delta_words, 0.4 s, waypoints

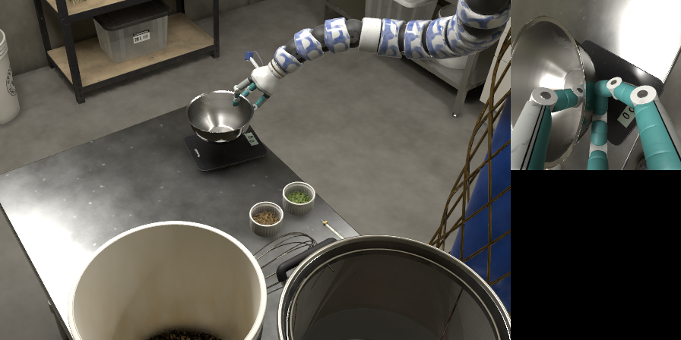R -21 1097 1489, -68 72 -9, 68 68 26, 0, tips 0 -10 144, 10 0 142, 2 5 138. Camera 1233, 2 67 74, 100 -3 0

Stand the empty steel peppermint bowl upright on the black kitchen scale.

R down 12 away 3 tipnear 1 open 16t500520487i474491480m512482486
